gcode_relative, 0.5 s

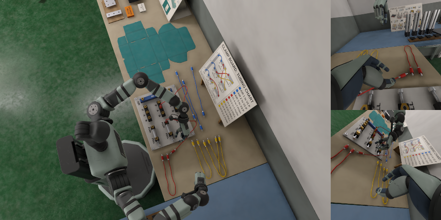R 462 -315 986, 0 1 -100, 44 90 1, 13, tips 13 22 105, 13 58 106, 5 36 63, -8 34 55. L 457 -47 899, -60 -22 -77, -37 93 2, 13, tips 12 -21 104, 13 -58 105, 6 -37 62, -9 -34 56. Base. Camera 316 -379 2408, 8 33 -94, 94 -34 -4

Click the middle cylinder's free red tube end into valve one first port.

T1 G91 G1 X0.0 Y0.0 Z0.0 A0.0 B0.0 C0.0 S12.8
T2 G91 G1 X-8.7 Y-28.0 Z-58.0 A-2.0 B4.1 C0.3 S13.5
